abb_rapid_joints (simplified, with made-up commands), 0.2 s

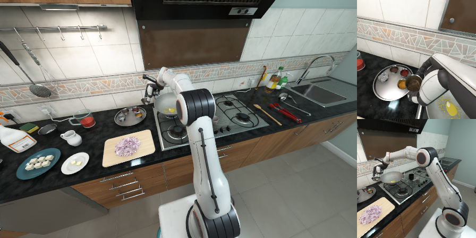R joints -1 33 71 22 48 -22, 827 151 185, -1 47 -88, 100 1 -1, 36, tips 22 27 177, 22 104 178, 9 64 89, -14 61 80, -31 60 72. Torso joints 524. Base. Head -16 42. Camera 23 133 679, 71 -21 -67, -28 -96 0
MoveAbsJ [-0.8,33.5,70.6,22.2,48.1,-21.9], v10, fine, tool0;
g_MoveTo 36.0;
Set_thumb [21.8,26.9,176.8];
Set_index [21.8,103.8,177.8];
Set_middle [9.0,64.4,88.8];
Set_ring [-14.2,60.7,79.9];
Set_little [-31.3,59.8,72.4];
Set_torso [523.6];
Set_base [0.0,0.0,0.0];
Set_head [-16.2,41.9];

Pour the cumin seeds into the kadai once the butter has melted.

g_MoveTo 20.9;
Set_thumb [22.8,39.7,174.8];
Set_index [23.1,91.3,175.8];
Set_middle [9.0,64.4,88.7];
Set_ring [-14.8,60.2,80.4];
Set_little [-30.8,59.8,72.3];
